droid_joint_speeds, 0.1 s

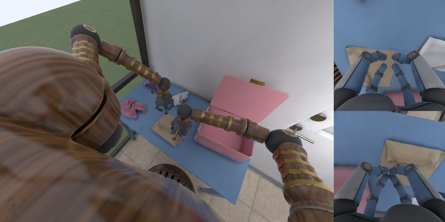R joints 8 62 -104 108 59 -86 52, 407 153 879, 0 0 -100, 60 80 0, 10, tips 0 -17 174, 12 -1 173, 0 12 173, -12 -1 173. L joints 62 91 -131 118 69 -54 -72, 507 354 874, 0 0 -100, 70 71 0, 27, tips 0 23 179, 23 0 179, 0 -23 179, -23 0 179. Torso joints 459. Base. Head 35 58. Camera 93 43 1685, 43 30 -85, 57 -82 0

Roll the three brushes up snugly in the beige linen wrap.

[0.03, 0.04, 0.03, -0.27, 0.06, 0.13, 0.02, 0.86, 0.000, -0.003, 0.018, 0.042, 0.003, 0.017, 0.000, 0.032, 0.017, -0.032, -0.007, 0.017, -0.05, -0.03, 0.01, -0.05, 0.01, -0.01, 0.01, 0.86, 0.000, 0.000, 0.000, 0.000, 0.000, 0.000, 0.000, 0.000, 0.000, 0.000, 0.000, 0.000, 0.009, 0.000, 0.000, 0.00, 0.00, 0.00]
